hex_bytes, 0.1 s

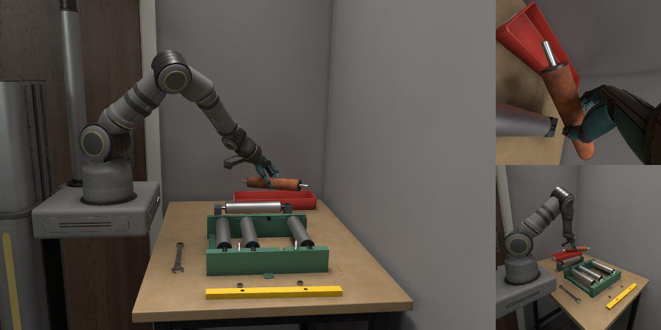R 90 335 1289, 50 84 -21, 44 -4 90, 31, tips 13 17 104, 20 60 105, 5 61 105. Base. Camera 465, 0 21 98, 100 -1 0

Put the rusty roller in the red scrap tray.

83C8F57ED795821726CBA800800800800800800800800800800800800
